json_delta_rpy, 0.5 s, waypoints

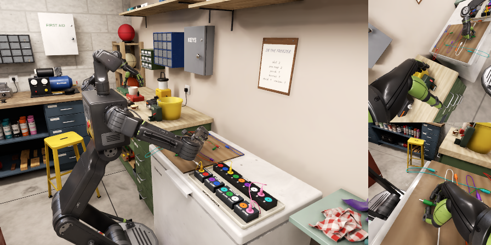R 395 -78 5, -43 0 -90, 1 100 0, 11, tips 18 28 106, 18 66 108, 6 43 74, -10 40 66, -21 39 60. L 301 400 367, -1 0 -100, -87 49 1, 96, tips 15 12 123, 21 -106 124, 4 -106 125, -13 -107 122, -28 -104 102. Base. Camera -200 -1198 686, 46 82 -34, 87 -49 0

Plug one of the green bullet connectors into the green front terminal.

{"right": {"position": {"x": 1.3, "y": 0.3, "z": 0.0}, "rotation": {"roll": 0.0, "pitch": -0.1, "yaw": 0.0}, "grip": 0.04, "thumb": {"thumb_x": 0.1, "thumb_y": 4.9, "thumb_z": -0.1}, "index": {"index_x": 1.0, "index_y": -5.1, "index_z": -0.1}, "middle": {"middle_x": -0.1, "middle_y": 0.1, "middle_z": 0.2}, "ring": {"ring_x": -0.1, "ring_y": 0.0, "ring_z": -0.4}, "little": {"little_x": -0.2, "little_y": 0.4, "little_z": -0.3}}, "left": {"position": {"x": -0.3, "y": -0.3, "z": 0.0}, "rotation": {"roll": 0.1, "pitch": 0.0, "yaw": 0.0}}}
